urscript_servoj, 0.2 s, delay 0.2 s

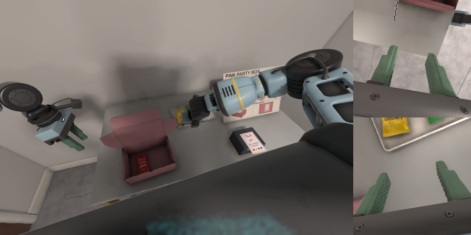R joints 108 38 -125 107 56 -57 92, 502 -217 888, 39 -6 -92, -13 -99 0, 66. L joints 120 49 -117 102 112 -70 -44, 447 238 1011, -12 -20 -97, -99 0 13, 41. Torso joints 495. Base. Head -17 49. Camera 118 -24 1416, 63 -19 -75, -30 -96 0
servoj([1.8804, 0.6681, -2.1745, 1.8676, 0.9795, -0.9875, 1.6042]) # right
rq_move(101) # right
servoj([2.0990, 0.8493, -2.0491, 1.7772, 1.9577, -1.2275, -0.7682]) # left
rq_move(160) # left
set_torso([0.495])
set_base([0.000, 0.000, 0.0000])
set_head([-0.3001, 0.8506])

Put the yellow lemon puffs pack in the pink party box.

servoj([1.7740, 0.4763, -2.1289, 1.3382, 1.2241, -0.8545, 1.3117]) # right
rq_move(94) # right
servoj([2.0977, 0.8488, -2.0497, 1.7759, 1.9582, -1.2273, -0.7693]) # left
set_base([0.000, 0.000, -0.0001])
set_head([-0.2976, 0.8503])
